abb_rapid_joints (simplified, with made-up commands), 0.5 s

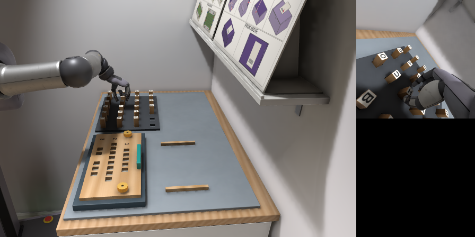R joints 100 22 79 109 -120 -83 97, 485 50 63, -1 0 -100, 99 -11 -1, 16, tips 13 20 105, 13 59 105, 5 37 63, -8 34 56. Torso joints 751. Base. Camera 389 -1061 552, 26 84 -47, 96 -28 3
MoveAbsJ [100.1,21.7,79.1,108.7,-120.3,-83.5,97.2], v10, fine, tool0;
g_MoveTo 15.9;
Set_thumb [12.9,19.5,104.9];
Set_index [12.9,59.3,105.4];
Set_middle [5.3,36.8,62.9];
Set_ring [-8.2,33.7,55.8];
Set_torso [750.7];
Set_base [0.0,0.0,0.0];

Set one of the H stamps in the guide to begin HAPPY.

MoveAbsJ [99.3,22.1,77.7,109.1,-121.8,-81.6,97.0], v30, fine, tool0;
g_MoveTo 16.3;
Set_thumb [13.1,19.5,104.9];
Set_index [12.6,60.1,105.7];
Set_middle [5.4,36.6,62.3];
Set_ring [-8.2,33.9,55.2];
